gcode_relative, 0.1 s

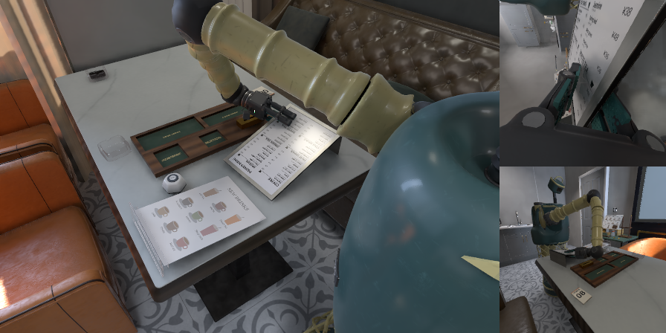R 369 -614 82, -92 31 -22, 8 -39 -92, 19. Base. Camera 264 326 718, 19 -72 -67, -97 -23 -2

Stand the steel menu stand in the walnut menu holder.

G91 G1 X0.5 Y0.2 Z0.0 A0.0 B0.0 C0.0 S0.0
